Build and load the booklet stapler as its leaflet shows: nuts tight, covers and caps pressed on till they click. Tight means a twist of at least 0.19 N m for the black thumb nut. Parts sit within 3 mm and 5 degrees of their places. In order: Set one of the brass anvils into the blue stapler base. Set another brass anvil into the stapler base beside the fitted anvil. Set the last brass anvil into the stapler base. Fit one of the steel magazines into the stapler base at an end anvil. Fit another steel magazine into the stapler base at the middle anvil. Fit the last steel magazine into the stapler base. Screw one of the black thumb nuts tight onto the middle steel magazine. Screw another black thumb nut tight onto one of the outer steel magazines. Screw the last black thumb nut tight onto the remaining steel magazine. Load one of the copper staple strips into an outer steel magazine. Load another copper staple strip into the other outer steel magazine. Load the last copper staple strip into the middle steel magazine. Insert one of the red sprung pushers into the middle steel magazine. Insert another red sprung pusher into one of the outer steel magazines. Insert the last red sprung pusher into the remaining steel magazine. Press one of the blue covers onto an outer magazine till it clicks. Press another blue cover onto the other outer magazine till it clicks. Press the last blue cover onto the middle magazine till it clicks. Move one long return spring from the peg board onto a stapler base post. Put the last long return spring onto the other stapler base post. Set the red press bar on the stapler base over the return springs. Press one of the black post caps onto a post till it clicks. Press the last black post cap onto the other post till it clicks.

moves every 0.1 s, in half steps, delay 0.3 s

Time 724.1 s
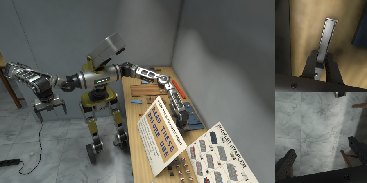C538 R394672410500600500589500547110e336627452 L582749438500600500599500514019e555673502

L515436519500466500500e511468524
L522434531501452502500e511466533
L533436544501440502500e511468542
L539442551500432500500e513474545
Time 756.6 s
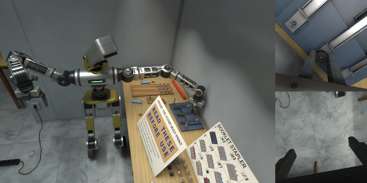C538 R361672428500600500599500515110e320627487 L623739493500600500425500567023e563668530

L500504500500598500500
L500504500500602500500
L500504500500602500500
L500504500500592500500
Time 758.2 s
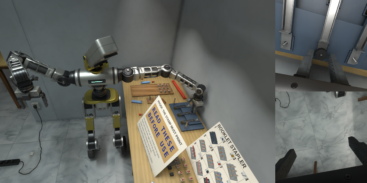C538 R361672428500600500599500515110e320627487 L623737493500600500471500596031e563668531

L500504500500486500493
hold
L500504500500506500500
L500504500500532500500
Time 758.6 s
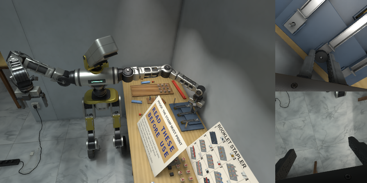C538 R361672428500600500599500515110e320627487 L623739493500600500426500568026e563668530

L500504500500562500500
L500504500500584500500
L500504500500598500500
L500504500500602500500
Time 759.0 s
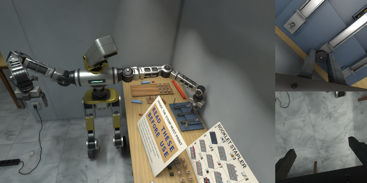C538 R361672428500600500599500515110e320627487 L623739493500600500432500574025e563668530

L500504500500602500500
L500504500500592500500
L500504500500576500510
L500504500500546500506
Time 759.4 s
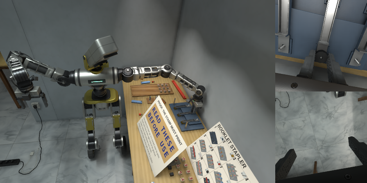C538 R361672428500600500599500515110e320627487 L623739493500600500494500600025e563668530

hold
L500500500500504500500
L500498500500496500500
L500492500500470500500
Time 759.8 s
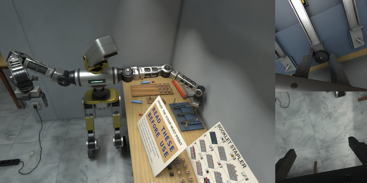C538 R361672428500600500599500515110e320627487 L623740493500600500546500589031e563668530

L500486500500440500500
L500486500500418500500
L500490500500406500500
L500498500500400500500
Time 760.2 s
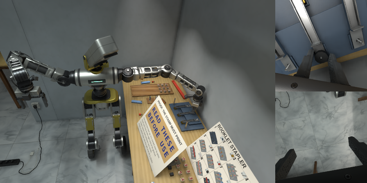C538 R361672428500600500599500515110e320627487 L623739492500600500538500592031e563668530

L500506500500400500500e503506500
L500514500500410500500
L500516500500428500493
L500510500500458500500
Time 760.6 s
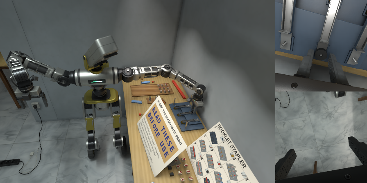C538 R361672428500600500599500515110e320627487 L623737493500600500471500596031e563667530

L500504500500486500493
hold
L500502500500506500493
L500502500500532500504
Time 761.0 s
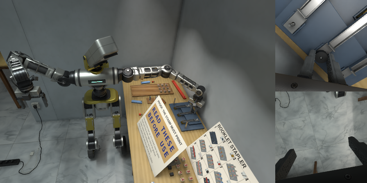C538 R361672428500600500599500515110e320627487 L623739493500600500426500568024e563668530

L500502500500562500500
L500502500500584500500
L500502500500596500500
L500502500500600500500
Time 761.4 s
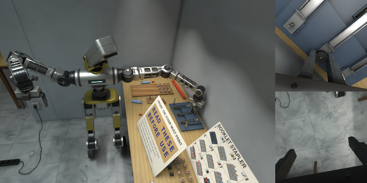C538 R361672428500600500599500515110e320627487 L623739493500600500433500574023e563668530

L500502500500600500500
L500502500500590500500
L500502500500574500500
L500502500500542500500
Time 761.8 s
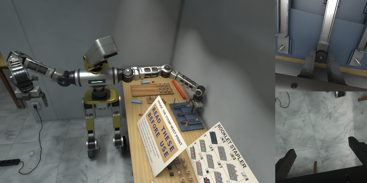C538 R361672428500600500599500515110e320627487 L623739493500600500495500600023e563668530

L500502500500514500500
hold
hold
L500502500500500500510
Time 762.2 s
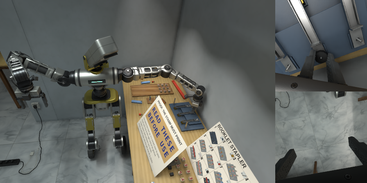C538 R361672428500600500599500515110e320627487 L623739493500600500547500589023e563668530

L500502500500500500508
hold
hold
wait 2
L500500500500494500500
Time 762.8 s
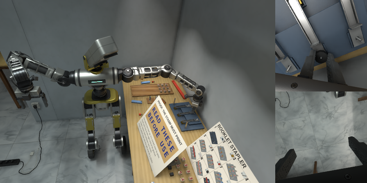C538 R361672428500600500599500515110e320627487 L623739493500600500548500588023e563668530

L500492500500468500500
L500484500500438500500
L500484500500416500500
L500490500500406500500
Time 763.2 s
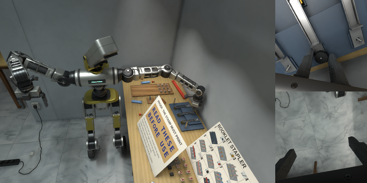C538 R361672428500600500599500515110e320627487 L623739493500600500543500590031e563668530

L500500500500402500500
L500508500500400500500
L500514500500410500500
L500516500500428500493
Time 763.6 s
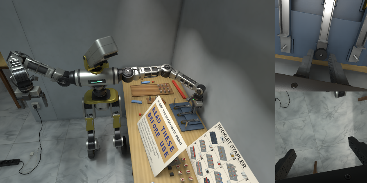C538 R361672428500600500599500515110e320627487 L623737493500600500480500598031e563667531

L500510500500458500500
hold
L500502500500498500493
hold
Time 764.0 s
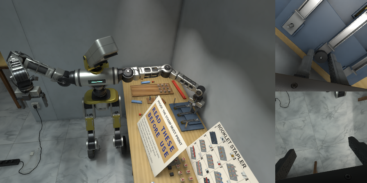C538 R361672428500600500599500515110e320627487 L623739493500600500428500569025e563667530

hold
L500502500500506500500
L500502500500532500500
L500502500500560500500
L500502500500582500500
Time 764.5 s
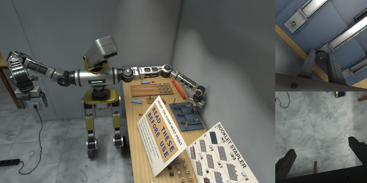C538 R361672428500600500599500515110e320627487 L623739493500600500426500567025e563668529

L500502500500596500500
L500502500500602500500
L500502500500602500500
L500502500500592500500
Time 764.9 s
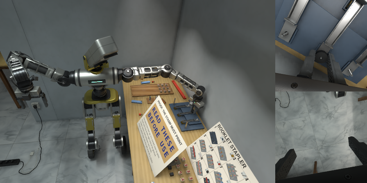C538 R361672428500600500599500515110e320627487 L623739493500600500458500591025e563667530

L500502500500574500510
L500502500500544500506
hold
hold
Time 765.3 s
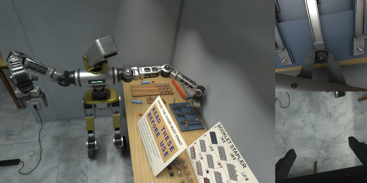C538 R361672428500600500599500515110e320627487 L623739493500600500529500596025e563667530

L500498500500496500500
L500492500500470500500
L500484500500440500500
L500484500500418500500
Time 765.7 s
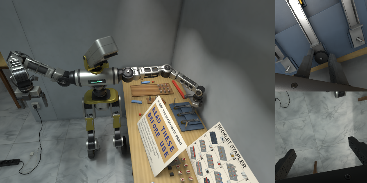C538 R361672428500600500599500515110e320627487 L622740493500600500547500588031e563667530

L500490500500404500500
L500500500500400500500
L500508500500402500500e501506501
L501514499499410501500e501510499
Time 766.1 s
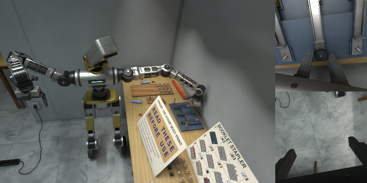C538 R361672428500600500599500515110e320627487 L622737493501600500509500600031e563667530

L501516499499426501493
L500510500500458500500
L499504499501486499493
hold
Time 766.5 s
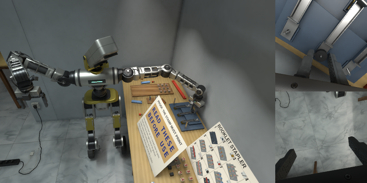C538 R361672428500600500599500515110e320627487 L623738493500600500440500580031e563668530

L500504500500506500493
L500504500500532500504
L500504500500562500500
L500504500500584500500
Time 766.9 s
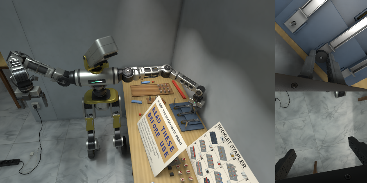C538 R361672428500600500599500515110e320627487 L623739493500600500425500567023e563668530

L500504500500598500500
L500504500500604500500
L500504500500602500500
L500504500500592500500
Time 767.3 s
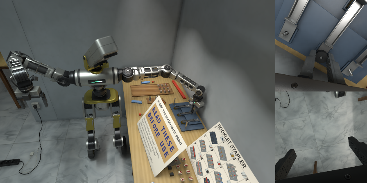C538 R361672428500600500599500515110e320627487 L623739493500600500457500590023e563668530

L500504500500576500510
L500504500500546500508
hold
hold
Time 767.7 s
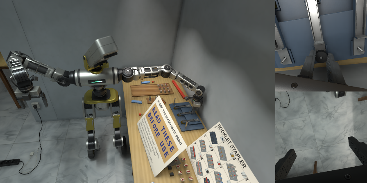C538 R361672428500600500599500515110e320627487 L623739493500600500529500596023e563668530

L500496500500496500500
L500490500500470500500
L500486500500440500500
L500486500500418500500
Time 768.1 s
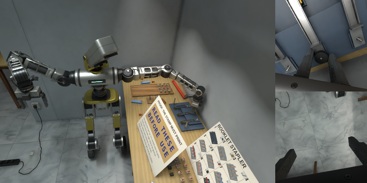C538 R361672428500600500599500515110e320627487 L623740492500600500547500588031e563668530

L500490500500404500500
L499498501500400500500
L500506500500402500500
L500514500500412500500
